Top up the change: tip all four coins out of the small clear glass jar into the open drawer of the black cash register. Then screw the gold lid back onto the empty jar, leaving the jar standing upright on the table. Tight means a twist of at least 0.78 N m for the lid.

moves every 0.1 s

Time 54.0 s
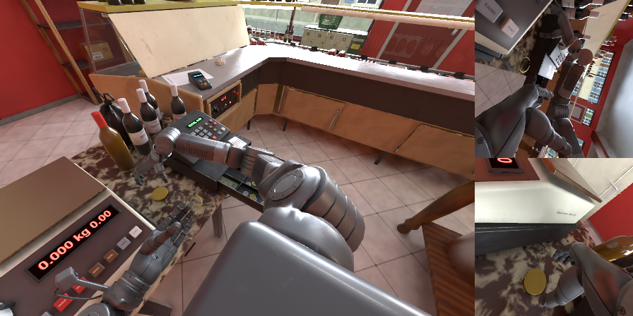C545 R421644353500600500401500488081t515499625i521594625m504595625r488595621l473596607e520601344 L471599298564450558515434427096t515512623i521394624m504394625r487393622l472396602e406607185

L513516532489490513500e487471557
L507517529490489516500e493471553
L502516526492488519500
R500498499501499500500 L498516522494488521500
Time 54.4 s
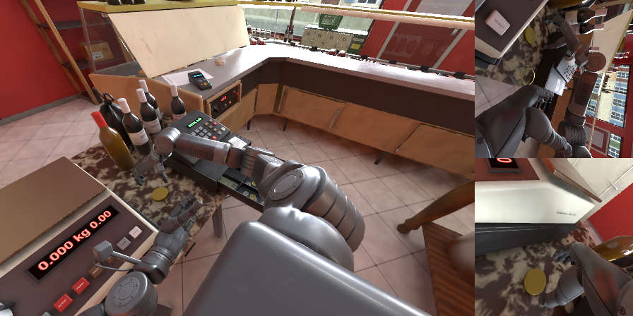C545 R421644353500600500401500488081t515499625i521594625m504595625r488595621l473596607e520601344 L474608312562474574541431441096t515512623i521394624m504394625r487393622l472396602e403595207

L496516519495488522500
L494515518496489522500
L493515517497489523500
L492516516498490523500
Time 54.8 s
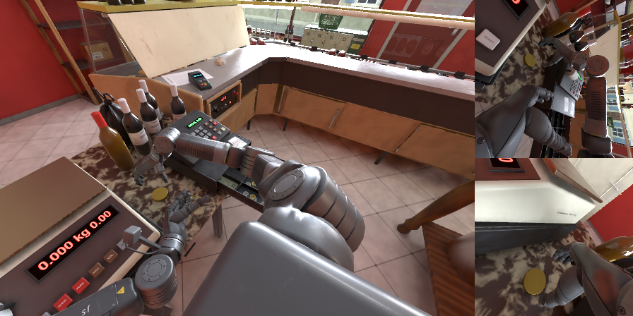C545 R421644353500600500401501487081t515499625i521594625m504595625r488595621l473596607e520601344 L471616321553498585571447454096t515512623i521394624m504394625r487393622l472396602e407590221

L491516514499490523500e518510517
L491516514500490524500e521522509
L491515513500491524500e523527505
L491515512500492523500
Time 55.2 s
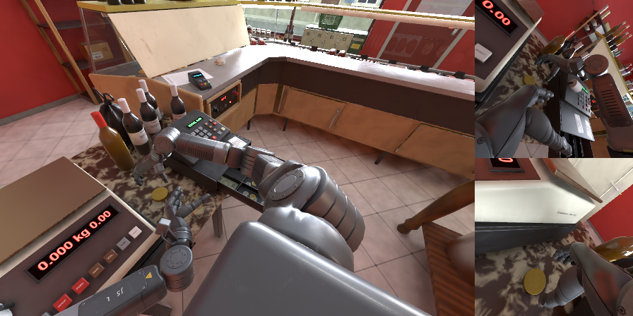C545 R421644353500600500401500487081t515499625i521594625m504595625r488595621l473596607e519601344 L467624328539516591591475466096t515512623i521394624m504394625r487393622l472396602e415596226

L492514510500493519500e516502515
L494510508500495515500e512493518
L496506505500496510500e508494513
R500499498 L498503502500498506500e506497508
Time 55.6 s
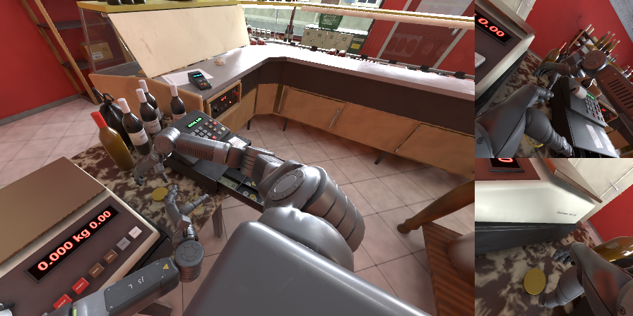C545 R421644353500600500401500487081t515499625i521594625m504595625r488595621l473596607e519601343 L464629331527523593596497473096t515512623i521394624m504394625r487393622l472396602e420596232

L499501500500499503500
hold
L500499499500500501500
L500499499
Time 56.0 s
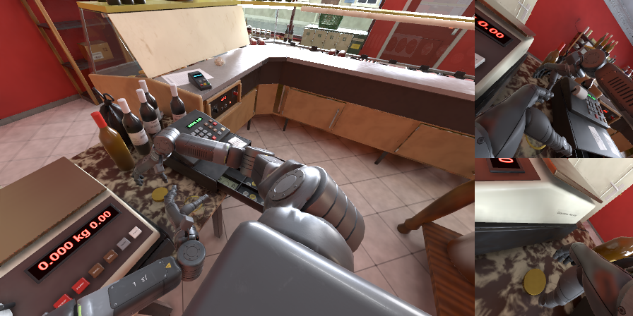C545 R421644353500600500401500487081t515499625i521594625m504595625r488595621l473596607e519601344 L463630332525524594597500474096t515512623i521394624m504394625r487393622l472396602e421596233

hold
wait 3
L501498498
R501498498
L500498498
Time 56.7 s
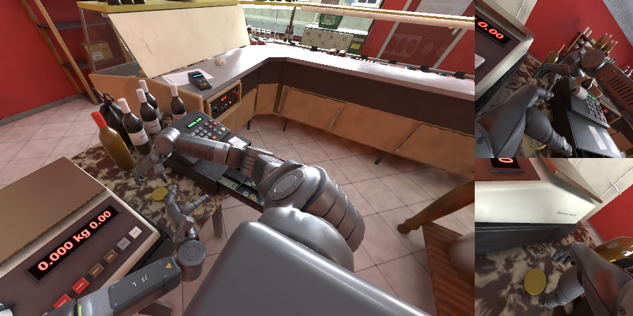C545 R421644353500600500401500487081t515499625i521594625m504595625r488595621l473596607e519601344 L463630332525525594597501474096t515512623i521394624m504394625r487393622l472396602e421596233

L500498498
hold
hold
R500502499 L500503499
R501507499 L500508499
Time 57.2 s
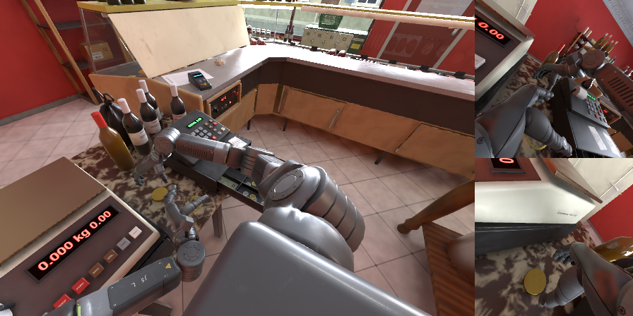C545 R421644353500600500401500487081t515499625i521594625m504595625r488595621l473596607e520601343 L463630332525525594597501474096t515512623i521394624m504394625r487393622l472396602e421596233

R501515499 L501516499e508515495
R501521499 L501523499r500502500l500501501e512523491
R502526499 L501530499t500495501i500503501m500501500e516528488
R502528499 L501534499t500498501i500502501m500502500r500502500e519529487
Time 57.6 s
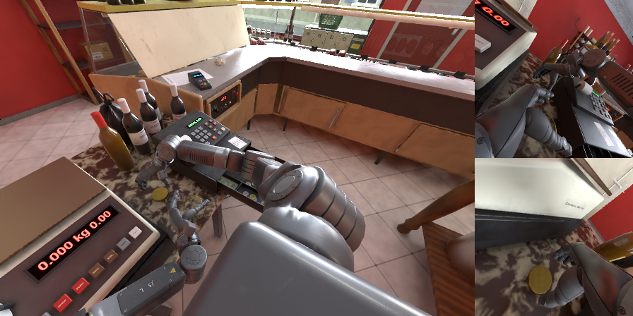C545 R421651353501600500401501487081t515499625i521594625m504595625r488595621l473596607e520604341 L463638332525524594597501474096t515512623i521394624m504394625r488394622l472396603e425604229

R501526499 L500533499t500494501i500504501m500504500r500502500l500502501e520527487
R501522499 L500528499m500503500r500503500l500501500e519522489
R500516499 L500522499t500494500i500503500m500505500r500505500l500501501e517518490
R500511499t500501500i500497500m500497500r500497500l500498501 L500516499t500495500i500499499m500505500r500505500e514515492
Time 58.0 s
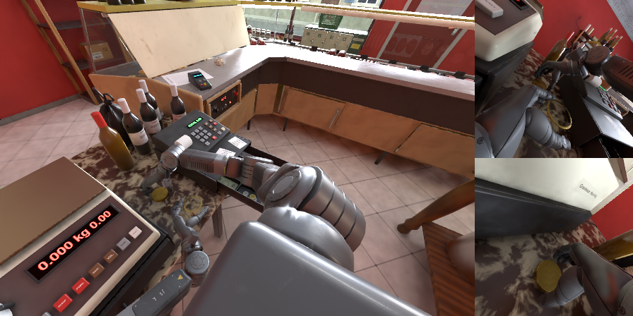C545 R421663353501600500401501487081t515499625i521594625m504595625r488595621l473596607e519607339 L464653332525524594597501474088t515504624i521403627m504398625r488399622l472398603e433614224

R500507499t500504500i500495500m500495500r500495500l500496502 L500510498t500495500m500505500r500505500e511511493
R501504499i500495500m500495500r500495500l500496502 L501505498t500495500i500492498m500505500r500505500l500501501e507507495
Rt500503500i501495500m500495500r500495500l500496501 Lt499500500m500505500r500505500l500502501
Rt500503500i501495500m500495500r500495500l500496501 L500500499m500505500r500505500l500503502
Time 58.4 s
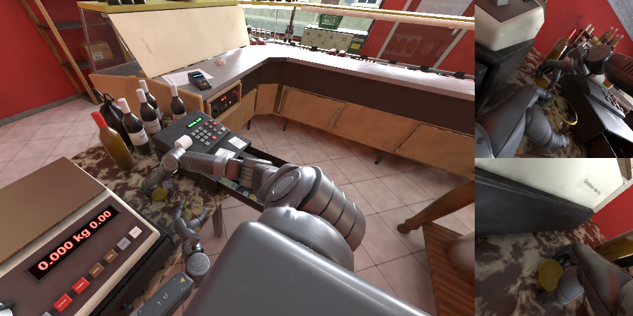C545 R421665353500600500401500487072t515503625i521588625m504590625r488589621l473590609e519608338 L464656332525524594597501474083t516500624i521399626m504405625r488405622l472400605e436617222

Rt500503500i500495500m500495500r500495500l500496500 Lm500505500r500505500l500504502
R500500499t500503500i500495500m500495500r500495500l499499499 Lm500505500r500505500l500504502
Rt500503500i500495500m500495500r500495500l499501499 Lm500505500r500505500
Rt500498500i500499500m500495500r500495500l499503498 Lt500499500m499500500r500498500l500503501
